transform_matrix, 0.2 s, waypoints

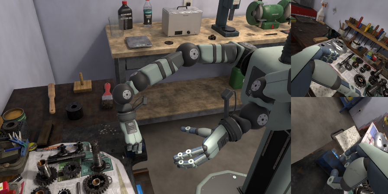R 605 21 30, 6 -15 -99, -18 97 -16, 13, tips 14 21 91, 14 57 92, 6 37 56, -8 35 50. L 507 194 204, 81 -48 -33, -48 -87 11, 81, tips 13 10 103, 18 -89 104, 3 -89 105, -11 -90 102. Camera 683 573 630, -18 -80 -57, -98 22 -1
right matrix: -0.981 -0.182 0.063 0.605 -0.190 0.970 -0.152 0.021 -0.033 -0.161 -0.986 0.030; gripper: 0.013; thumb: 0.014 0.021 0.091; index: 0.014 0.057 0.092; middle: 0.006 0.037 0.056; ring: -0.008 0.035 0.050
left matrix: 0.342 -0.478 0.809 0.507 -0.074 -0.872 -0.484 0.194 0.937 0.105 -0.333 0.204; gripper: 0.081; thumb: 0.013 0.010 0.103; index: 0.018 -0.089 0.104; middle: 0.003 -0.089 0.105; ring: -0.011 -0.090 0.102

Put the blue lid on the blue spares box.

right matrix: -0.981 -0.182 0.063 0.605 -0.190 0.970 -0.153 0.021 -0.033 -0.162 -0.986 0.029; gripper: 0.014; thumb: 0.014 0.020 0.091; index: 0.014 0.058 0.092
left matrix: 0.340 -0.478 0.810 0.506 -0.075 -0.872 -0.483 0.194 0.937 0.104 -0.333 0.204
